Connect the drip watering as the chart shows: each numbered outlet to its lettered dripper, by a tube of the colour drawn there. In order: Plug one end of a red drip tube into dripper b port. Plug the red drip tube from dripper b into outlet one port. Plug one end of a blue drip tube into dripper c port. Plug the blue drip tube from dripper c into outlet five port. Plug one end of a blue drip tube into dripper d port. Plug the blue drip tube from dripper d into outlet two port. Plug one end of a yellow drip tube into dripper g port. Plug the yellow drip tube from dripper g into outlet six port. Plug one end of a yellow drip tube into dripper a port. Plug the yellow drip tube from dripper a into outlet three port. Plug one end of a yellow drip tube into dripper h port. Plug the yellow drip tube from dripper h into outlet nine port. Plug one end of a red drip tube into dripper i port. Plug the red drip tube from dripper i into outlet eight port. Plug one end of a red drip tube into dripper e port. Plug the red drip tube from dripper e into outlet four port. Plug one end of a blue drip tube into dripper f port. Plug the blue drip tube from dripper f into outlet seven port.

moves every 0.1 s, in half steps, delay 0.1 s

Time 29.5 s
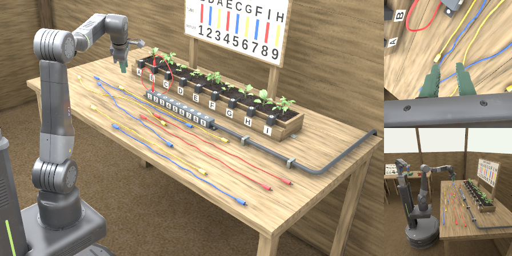C530 R434680686497592539481538409025e400619579

R457500531505542554500
R457502531505542554500
R457510531505540552500
R455524532506536548500
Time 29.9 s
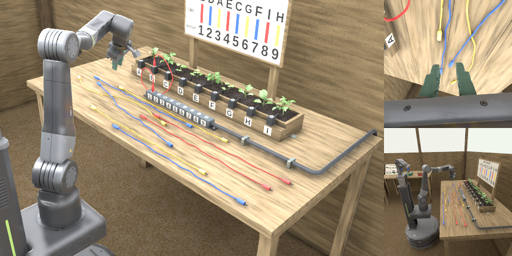C530 R425681693475585546441524423025e402620582

R454538534504530541500
R454552536504526535500
R456560535503520526500
R462562528503514518500
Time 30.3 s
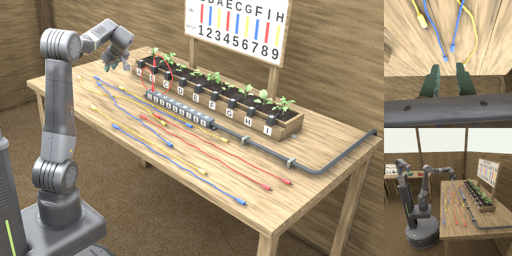C530 R415690701463575555421506439025e402621586

R470552522503508511500
R479538515502506507500
R489520507501504504500
R496506501
